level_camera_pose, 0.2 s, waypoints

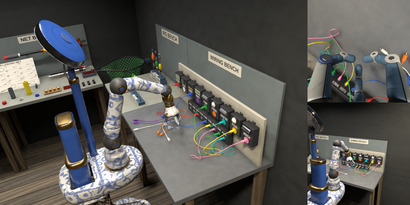R 43 975 1388, 17 95 -28, -35 32 88, 20, tips 0 -18 133, 16 9 133, -16 9 133. Base. Camera 1930, -5 49 87, 99 10 0
R511744597517595472465532588020t500500500i500500500m500500500 B500500500

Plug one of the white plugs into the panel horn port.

R500746605504597475493525596020i500501500
